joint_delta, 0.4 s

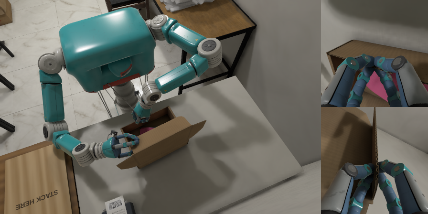R joints 47 28 -20 91 116 -41 -40, 556 -39 255, 24 95 19, 25 -25 93, 1, tips 0 -7 122, 9 0 123, 0 8 122, -8 0 123. L joints 98 44 -88 115 93 -50 51, 385 4 79, 3 -42 -91, -76 58 -29, 2, tips 0 7 122, 7 0 122, 0 -8 123, -9 0 122. Torso joints 354. Base. Camera 811 -25 944, -46 16 -88, 39 92 -3

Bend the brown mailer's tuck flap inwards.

R492475521483507478421499t500513491i478500485m500479485r524500483 L500499501500501500500498t502489494i481499487m506520488r510499495 B500500500
